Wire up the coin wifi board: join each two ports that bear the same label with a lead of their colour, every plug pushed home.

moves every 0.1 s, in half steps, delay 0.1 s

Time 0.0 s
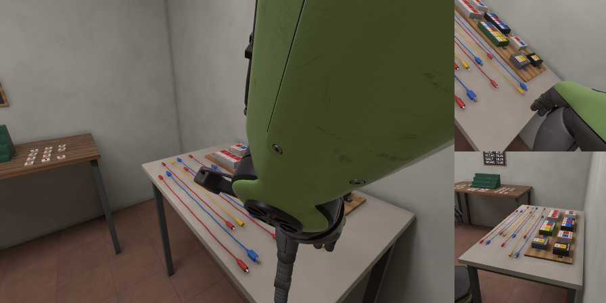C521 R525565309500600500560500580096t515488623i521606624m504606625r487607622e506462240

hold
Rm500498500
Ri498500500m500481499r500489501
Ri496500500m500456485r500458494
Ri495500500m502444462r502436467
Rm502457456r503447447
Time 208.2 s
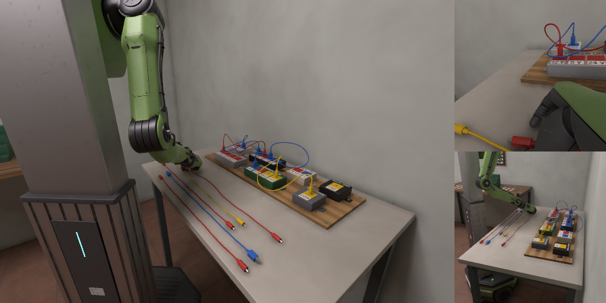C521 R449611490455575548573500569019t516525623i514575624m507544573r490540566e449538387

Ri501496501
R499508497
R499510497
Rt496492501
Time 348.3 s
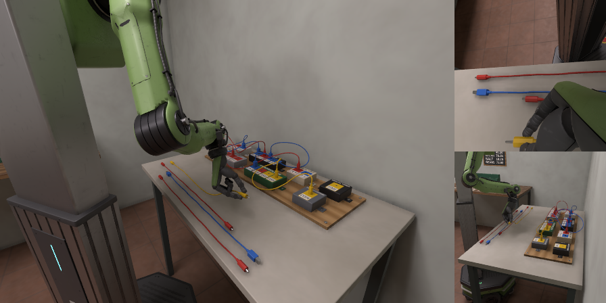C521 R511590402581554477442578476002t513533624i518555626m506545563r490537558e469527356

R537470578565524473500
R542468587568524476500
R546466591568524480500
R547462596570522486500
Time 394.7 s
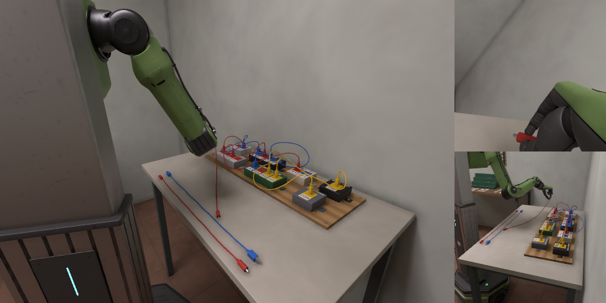C521 R470580530522593531500469595001t515536624i516559625m507544564r490538559e482550422

R611482537492492455500
R611486537491492456500
R612496533489490456500
R609508530487488457500
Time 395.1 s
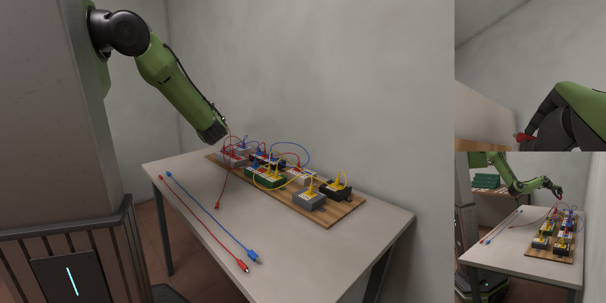C521 R494577538549583528485477596001t515536624i516559625m507544564r490538559e489544430

R598534525481486459500
R579558520479484464500
R545570512479486473500
R515564505483488484500
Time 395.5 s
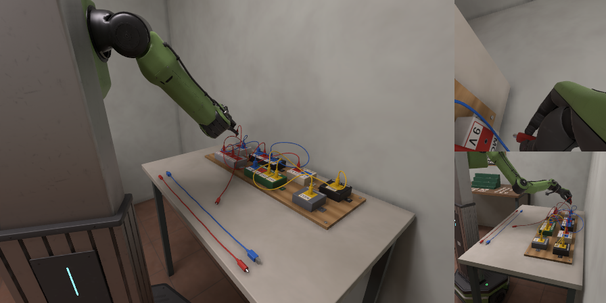C521 R512584542567570524472493596001t515536624i516559625m507544564r490538559e488542435

R500540500491492491500
hold
hold
hold
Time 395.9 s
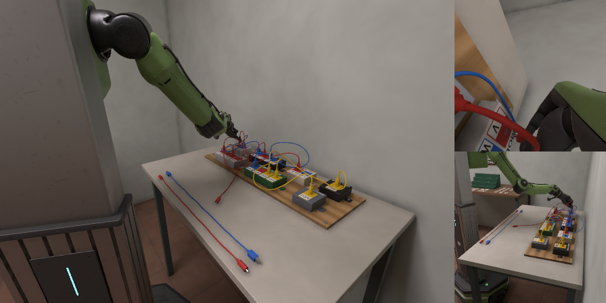C521 R515592543571567523466503594001t515536624i516559625m507544564r490538559e484543438

hold
hold
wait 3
R497500503495500498500
R493502506489500495500
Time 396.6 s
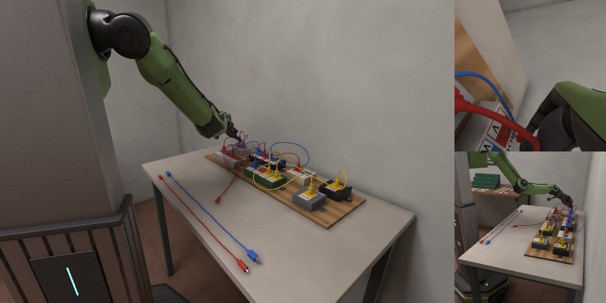C521 R515592543571567523466503594001t515536624i516559625m507544564r490538559e484543438

R491506505489500495500
R492510503491500496500
hold
R500500500498500499500
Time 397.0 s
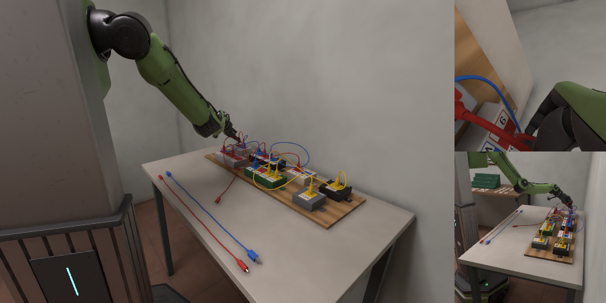C521 R513594543573566518466512593001t515536624i516559625m507544564r490538559e481543442

R501500498
hold
hold
R500502500
R502504501
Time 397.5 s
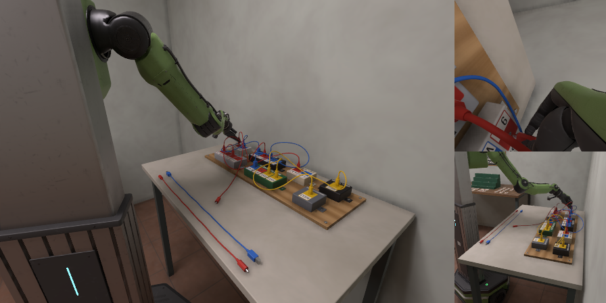C521 R513594543573566518466512593001t515536624i516559625m507544564r490538559e481543442

R502508501
R500508500
R498506499
R500504500500498500500
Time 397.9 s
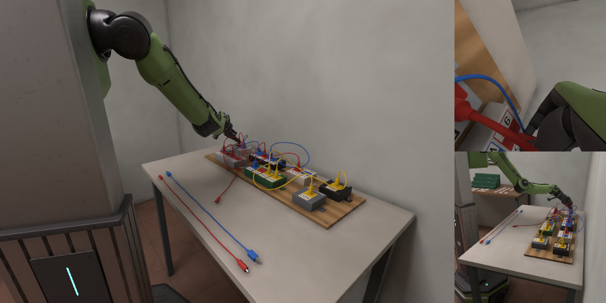C521 R514595543573566518466512593001t515536624i516559625m507544564r490538559e480544442

R502508496
R502512495
R502514495
R503516493
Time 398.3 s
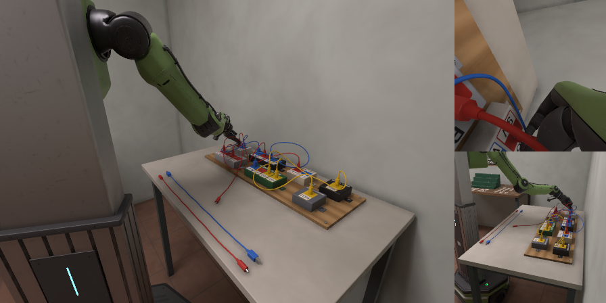C521 R514596543573566519465512593001t514536624i516559626m507544564r490538559e480544442

hold
hold
hold
R501504498t501508498i501491497
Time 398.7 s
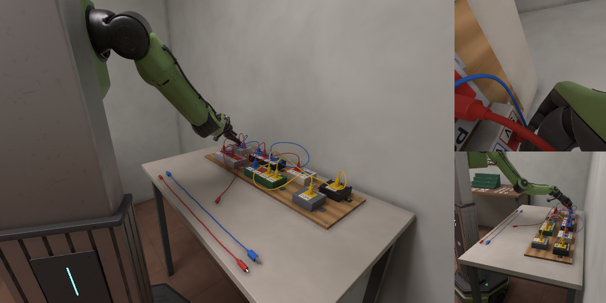C521 R514597543572566519465511593001t514536624i516559626m507544564r490538559e480544442

R498498499500500500500t500501500i500500501
R497498501t500499500i500501500
R500498500502500501500t500497500i500503500
R502490501505502502500t500496500i500503499
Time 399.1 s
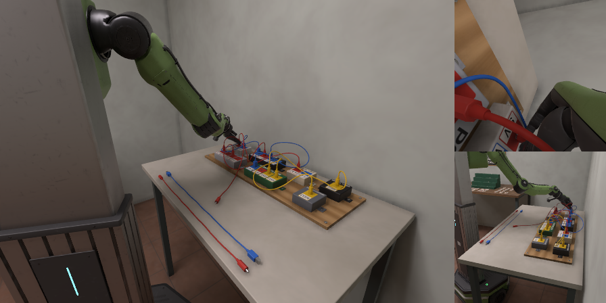C521 R513597543572566519465511593003t514535624i515561626m507544564r490538559e481544441

R504480502511502505500t500494500i499506499m500500502r500500502
R503472503514500504500t501495500m500499505r500501504
R501476503513500506500t501496500i500502500m500499504r500501504
R499486502m500498505r500502504
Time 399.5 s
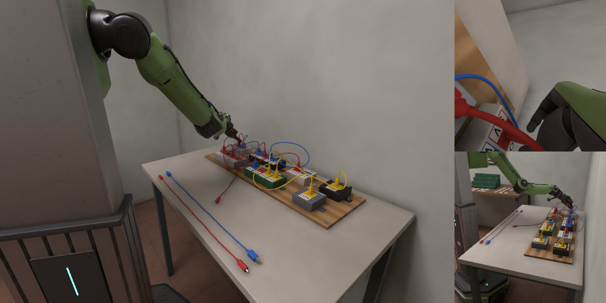C521 R514592543570567525465502594012t514528624i515567625m507543568r490538562e484544438

R500494500504500502500m500499504r500502504
hold
Rm500500502
Rt500504500i500496500m499501503
